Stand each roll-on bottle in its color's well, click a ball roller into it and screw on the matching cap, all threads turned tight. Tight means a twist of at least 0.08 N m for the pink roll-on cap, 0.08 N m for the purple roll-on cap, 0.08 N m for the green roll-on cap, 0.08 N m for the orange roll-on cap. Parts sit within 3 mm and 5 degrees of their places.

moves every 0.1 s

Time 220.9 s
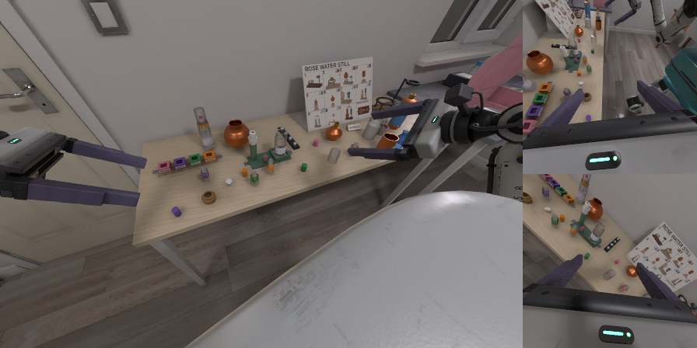C547 R573572357454555570558459570128e609593262 L441567308578558523542478412128e386558224 E468547

hold
R500497500 L500498500
R500491500e500491500 L500491500e500491500
R500484500e499483499 L500483500e500482500
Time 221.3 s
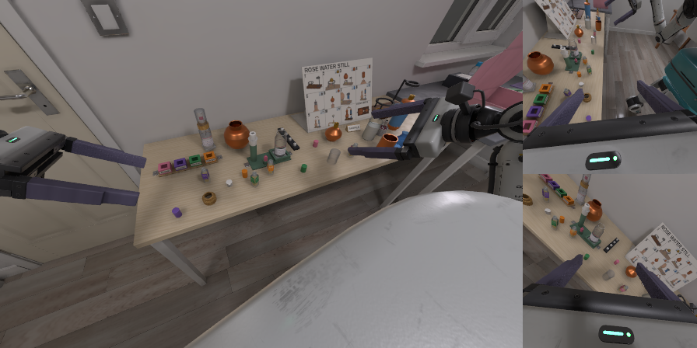C547 R573572357454555570558459570128e609593262 L441566308578558523542478412128e386559224 E468547

R500478500e500478500 L500477500e500478500
R500474500e502476503 L500474500e500477501
R500475500e502477502 L500475500e500477501
R500478500e501479501 L500478500e500479500
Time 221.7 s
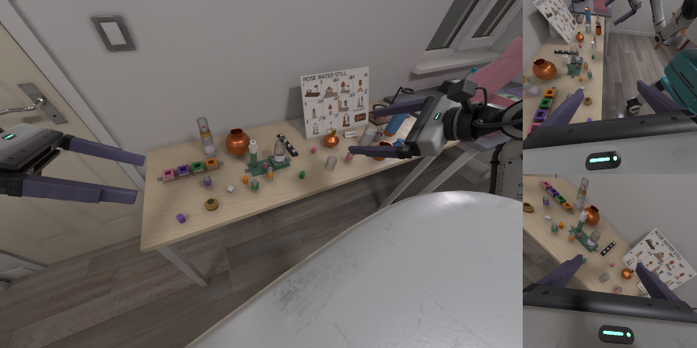C547 R573570357454555570558459570128e609593263 L441565308578558523542478412128e385558225 E468547

R500480500e500480500 L500481500e500480500
R500481500e499481499 L500481500e500480500
R500486500e497483496 L500485500e500482499
R500493500e497490495 L500493500e500490498
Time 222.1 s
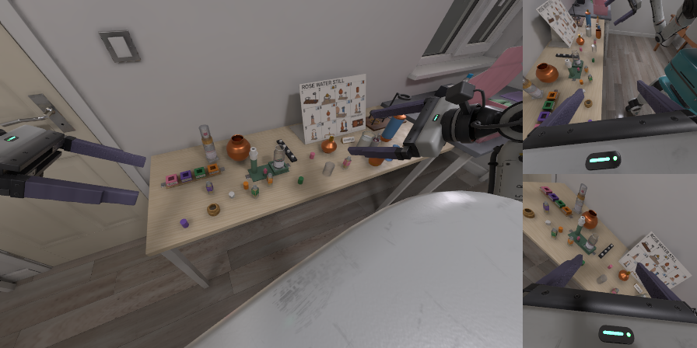C547 R573572358454555570558459570128e609593263 L441566308578558523542478412128e385558225 E468547

hold
hold
hold
hold
hold
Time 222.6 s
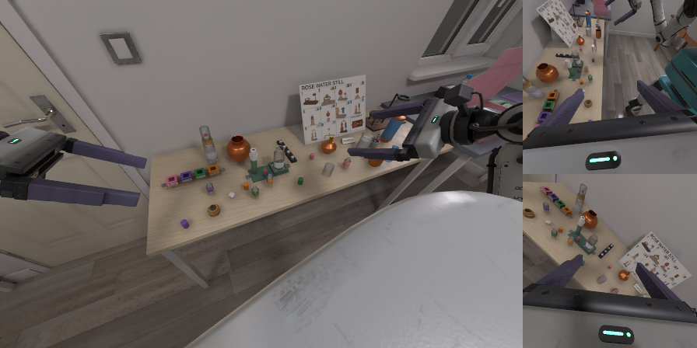C547 R573572357454555570558459570128e609592262 L441567308578558523542478412128e385558224 E468547

B501500495
B502500483
B504500469
R501500500 L501500501 B506500456
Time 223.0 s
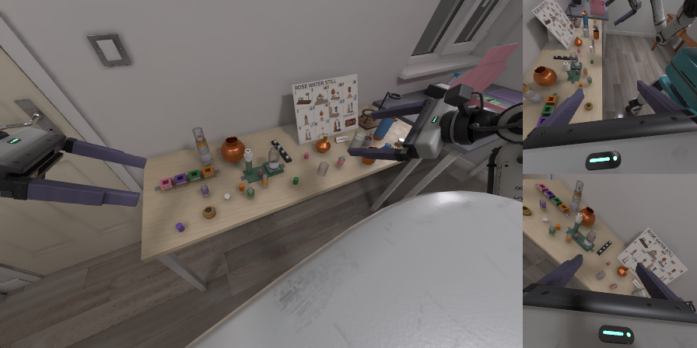C547 R573572357454555570558459570128e609592262 L441567308578558523542478412128e386558224 E468547

R501500500 L501500501 B508500446
R501500500 B509499438
L501500500 B509499431
R501501500 B510499428
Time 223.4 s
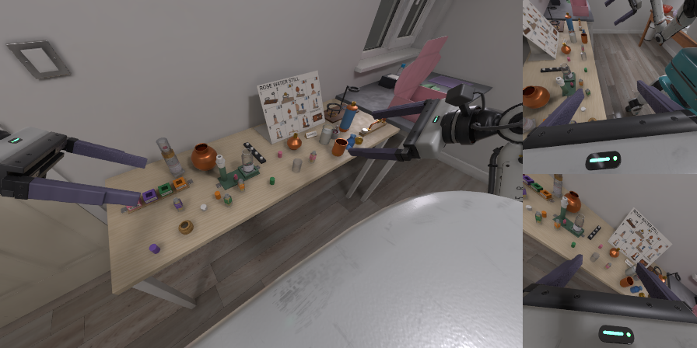C547 R573572357454555570558459570128e609592262 L441567308578558523542478412128e386558224 E468547

B510500428
R500500500 B510500430
B509499435
B508499443
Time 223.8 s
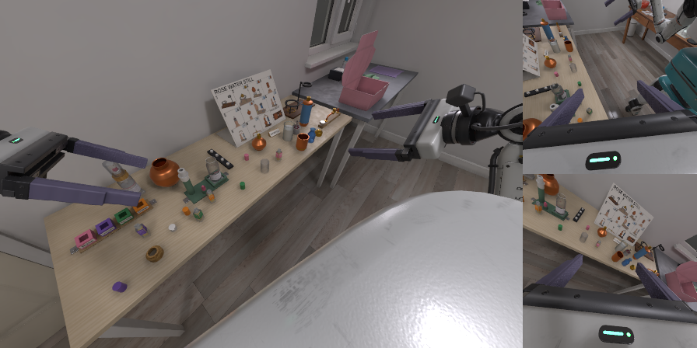C547 R574572357454555570558459570128e609593262 L441567308578558522542478412128e386558225 E468547

B506500453
B504500465
R498499500 B503500478
L499500500 B502500491
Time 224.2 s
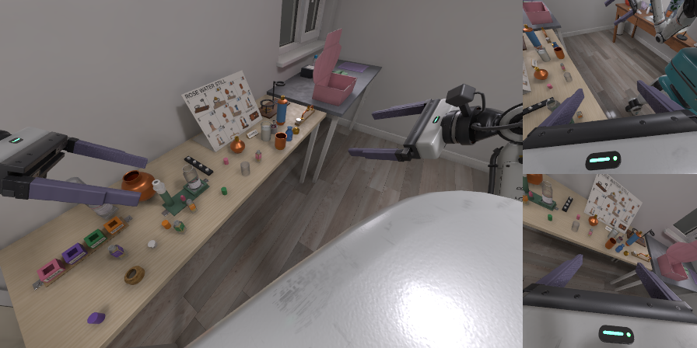C547 R573572357454555570558459570128e609593262 L441567308578558522542478412128e386558225 E468547

L498500500
R499500500
hold
hold
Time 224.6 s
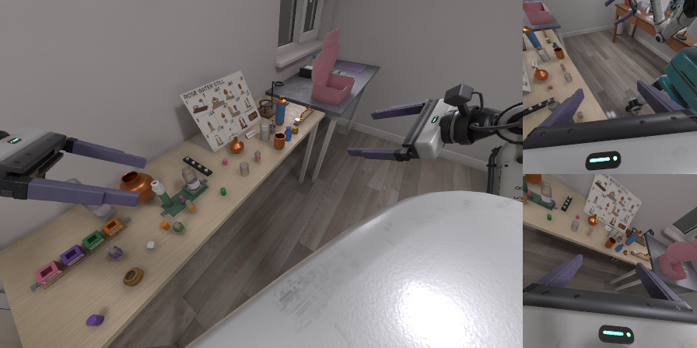C547 R573572357454555570558459570128e609592262 L441567308578558523542478412128e385558224 E468547

hold
hold
E508500
E530499
E563498
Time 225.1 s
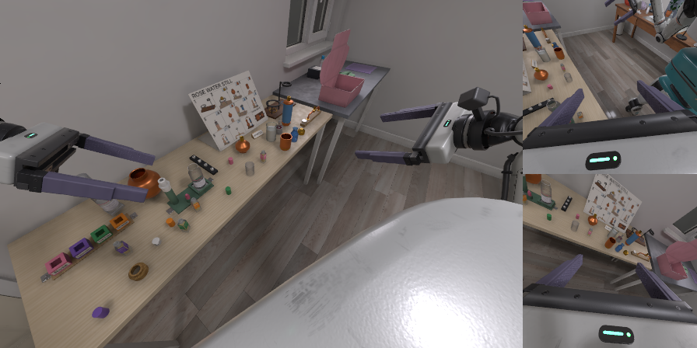C547 R582572352459555573563459566128e611593254 L446567312579558517536478409128e385558232 E472547

E595497
E620496
E630496
E625496
